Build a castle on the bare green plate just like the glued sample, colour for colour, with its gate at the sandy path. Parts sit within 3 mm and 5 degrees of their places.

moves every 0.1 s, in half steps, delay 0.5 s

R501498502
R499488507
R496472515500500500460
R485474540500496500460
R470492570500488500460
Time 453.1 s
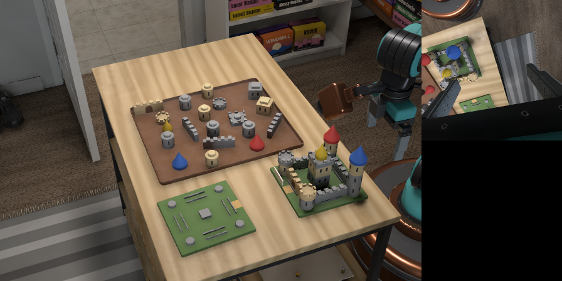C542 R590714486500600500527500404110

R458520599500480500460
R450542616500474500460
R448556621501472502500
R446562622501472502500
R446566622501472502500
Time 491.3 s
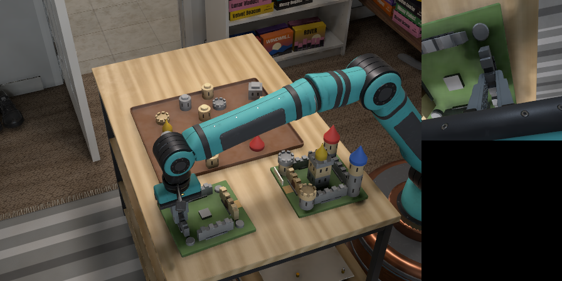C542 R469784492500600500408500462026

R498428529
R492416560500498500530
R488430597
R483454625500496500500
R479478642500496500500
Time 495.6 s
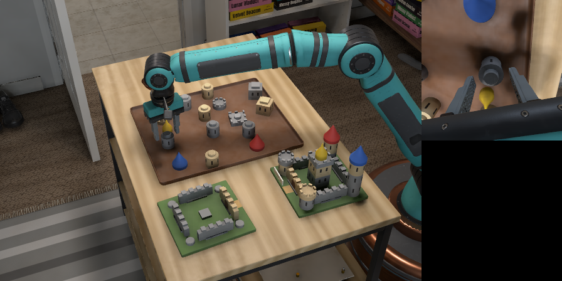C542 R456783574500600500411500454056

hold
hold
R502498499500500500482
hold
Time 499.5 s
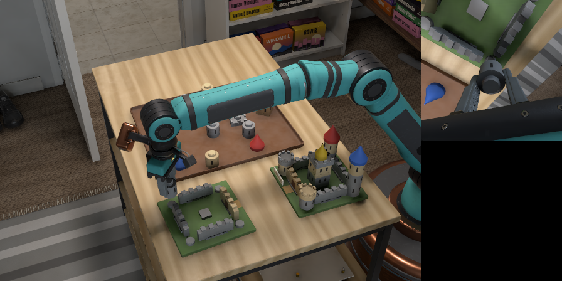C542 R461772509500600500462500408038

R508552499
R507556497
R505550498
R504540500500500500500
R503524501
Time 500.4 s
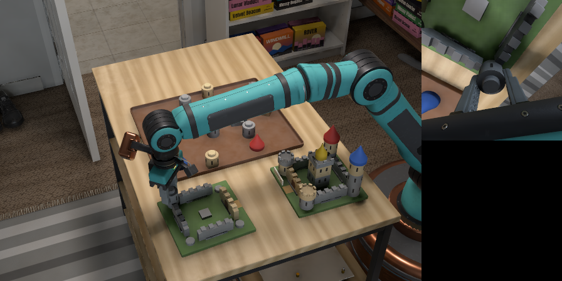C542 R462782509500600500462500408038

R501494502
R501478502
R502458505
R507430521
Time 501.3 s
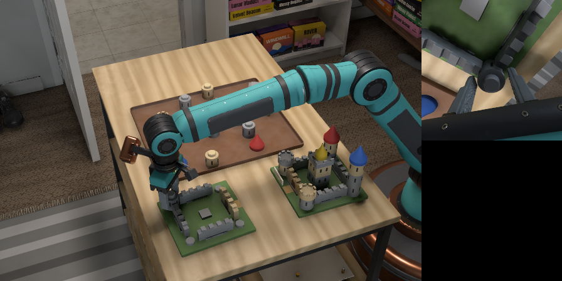C542 R462781509500600500462500408052

R538494641500502500500
R538498641
R539498643
R538498641500502500500
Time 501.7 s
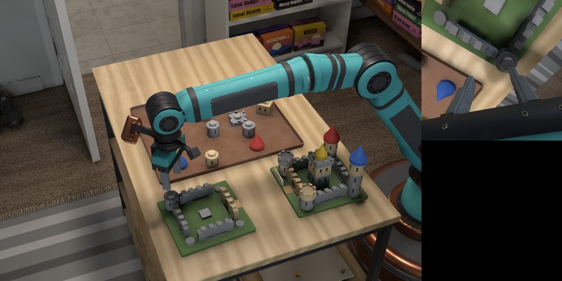C542 R465771521500600500461500408056

R540498640502502499500
R540498640
R540500640502502499500
R538498641
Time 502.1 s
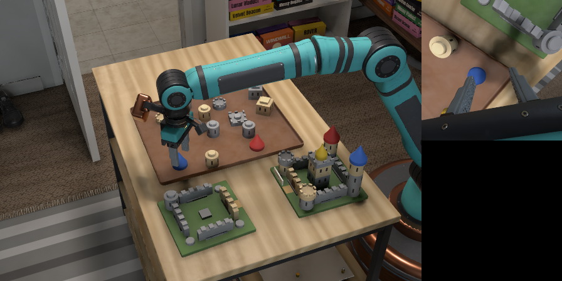C542 R470770543500600500461500408056

R538500641500504500500
R540498640
R538502636
R537506630503502501500
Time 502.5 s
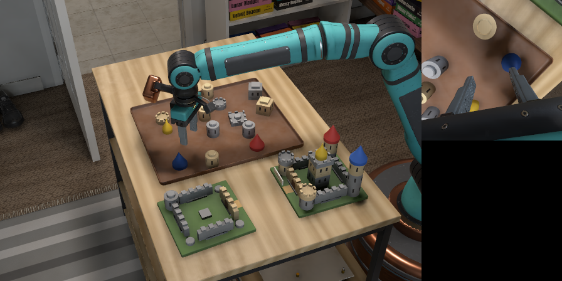C542 R475770565500600500460500408056

R530514607
R524520579
R515518548
hold
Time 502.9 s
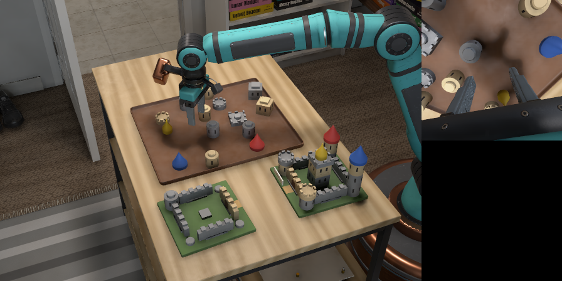C542 R481770587500600499458499409056

hold
hold
hold
hold
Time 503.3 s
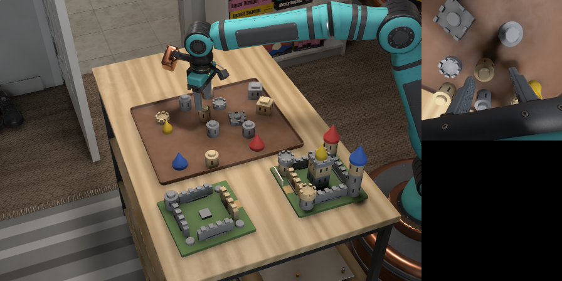C542 R485773603500600500458500409056

hold
R503496497
R502496495
hold
hold
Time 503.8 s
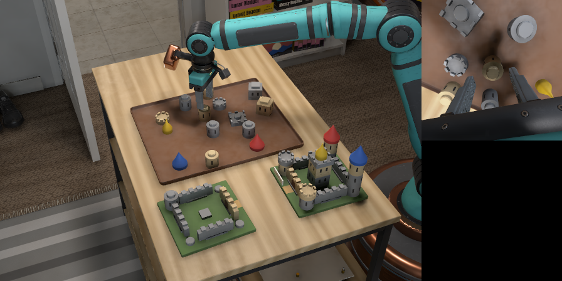C542 R485774606500600500458500409056

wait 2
R504510498
R504526498
R504544498
R502556499
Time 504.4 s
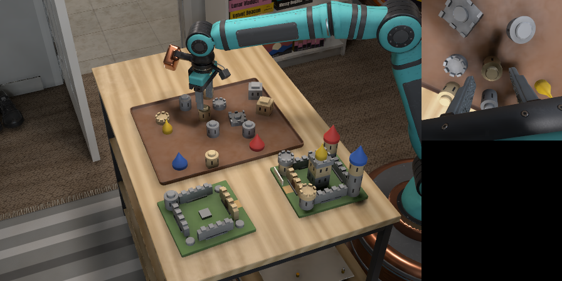C542 R485774605500600500458500409056

R502554499
R502544499
R504528500
hold
hold
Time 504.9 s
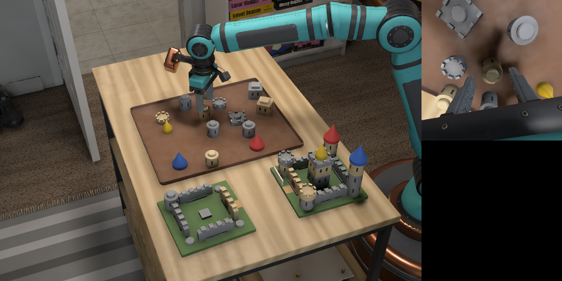C542 R485779605500600500458500409056

R502498499500502500490
hold
R501498497
R502498499500500500500
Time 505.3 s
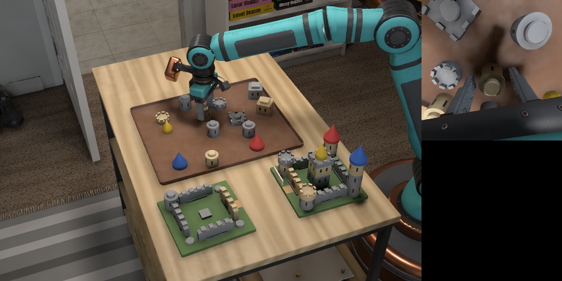C542 R485786605500600500458500409056

R504498498500500500482
hold
hold
hold
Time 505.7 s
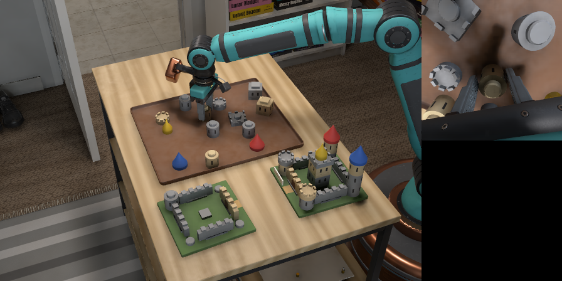C542 R485786605500600500457500410046

hold
hold
R501476497
R503454492
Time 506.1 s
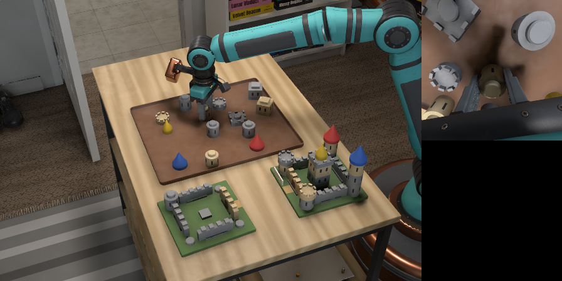C542 R486786605500600500457500410038

R506424473
R512408449500498500500
R519420413
R525444382500498500500
R528470361500498500500
R533484350
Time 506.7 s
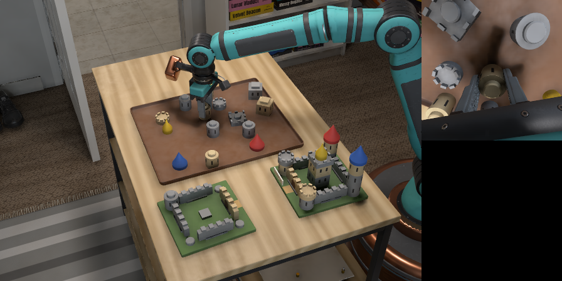C542 R486781604500600500457500410038

R534490348
R534492348498498501500
R534492348
R532494348498498501500
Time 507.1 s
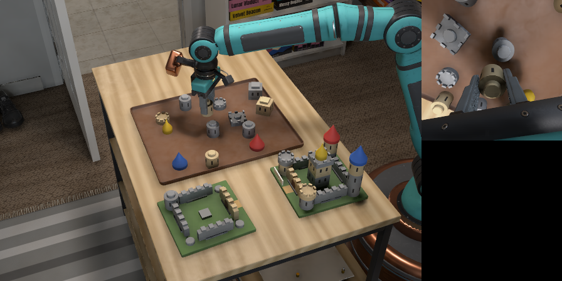C542 R489771589500600501458501409038

R532494348
R532494348500498500500
R534494348
R534494348497498499500
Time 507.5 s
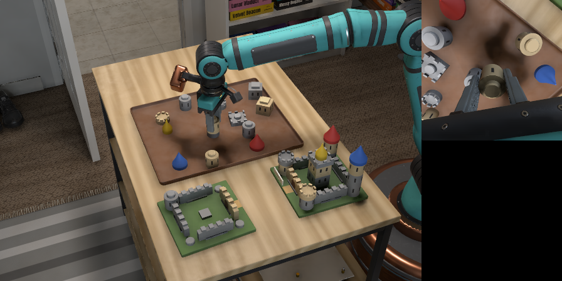C542 R494770565500600501459501409038

R534494348497498499500
R532494348
R532494348498498501500
R533494350500498500500
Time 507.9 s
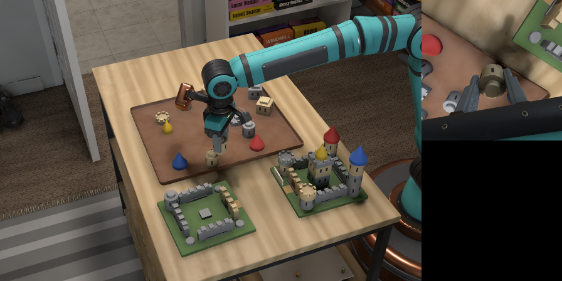C542 R499770542500600501459501409038

R533496350
R531500357499498498500
R527512381497498499500
R520518411
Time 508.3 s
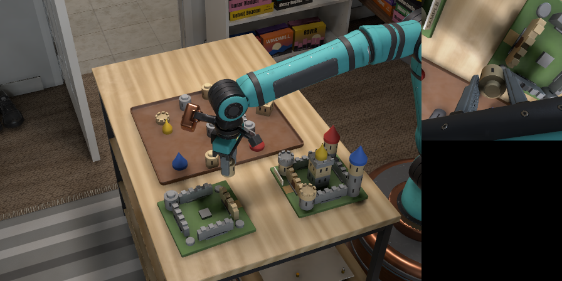C542 R504769518500600501460501408038

R512516447
hold
hold
R502498499
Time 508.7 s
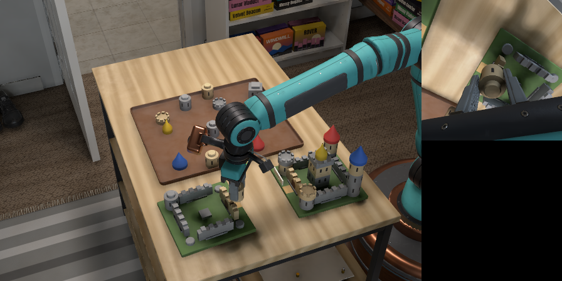C542 R509769496500600501461501408038

hold
hold
hold
hold
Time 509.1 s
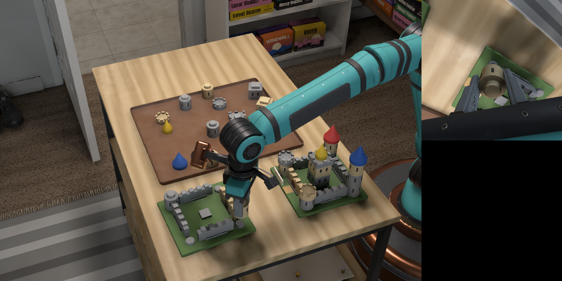C542 R510772489500600500462500408038

R502498504
R501498506
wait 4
R503516501
R502536499
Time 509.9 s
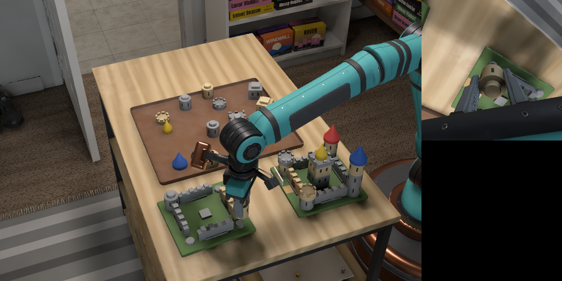C542 R510772489500600500462500408038

R500554500
R496558502
R497550503
R499538503
R502524504
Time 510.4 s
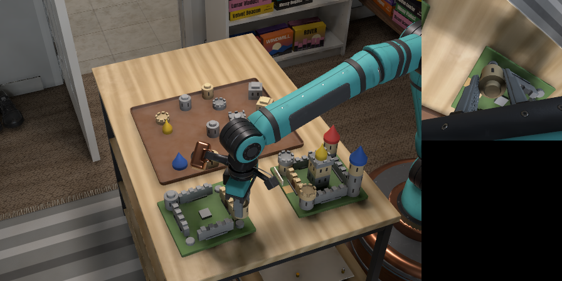C542 R510774489500600500462500408038

R503514501500500500514
hold
hold
hold
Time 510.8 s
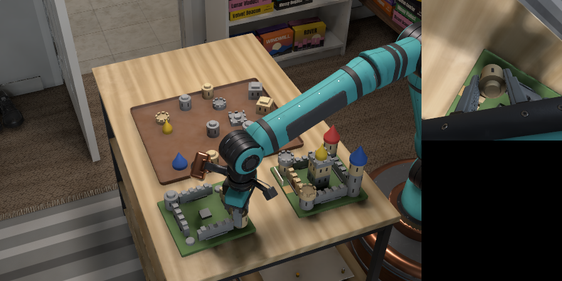C542 R509783489500600500462500408038

R501494502
R502476504
R502454510
R506428533500498500500
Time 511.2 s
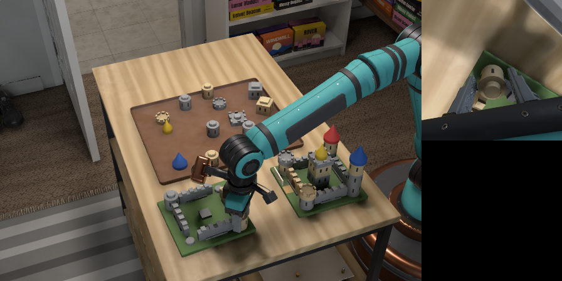C542 R509785489500600500462500408052

R509414561501496502510
R515428598500494500500
R519452627500492500500
R520478646500490500500
R522490654500490500500
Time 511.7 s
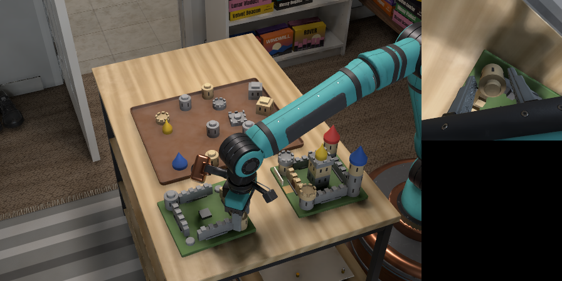C542 R509781490500600500462500408052

R523494656500490500500
R524496655500490500500
R524498655501490502500
R524498655503490501500
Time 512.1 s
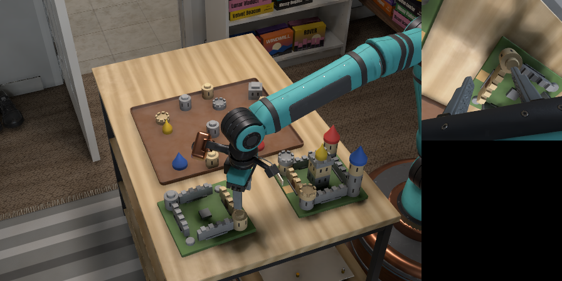C542 R511771504500600500465500406062

R523498656503490501500
R523496656502490499500
R523498656502490499500
R523496656500490500500
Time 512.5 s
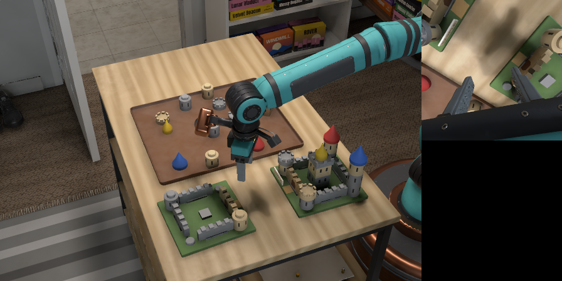C542 R514771528500600499470499405062

R524498655503490501500
R524498653503490501500
R524498653503490501500
R524498653502490499500
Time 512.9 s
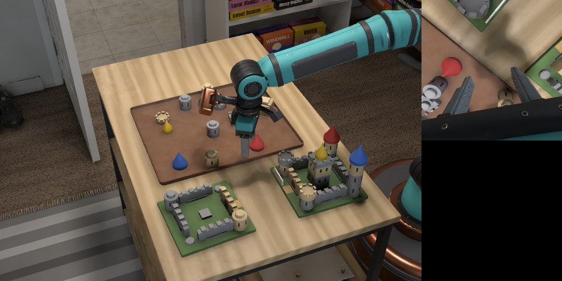C542 R517771553500600500475500403062

R523498656502490499500
R523498656502490499500
R523496656503490501500
R522498654503490501500
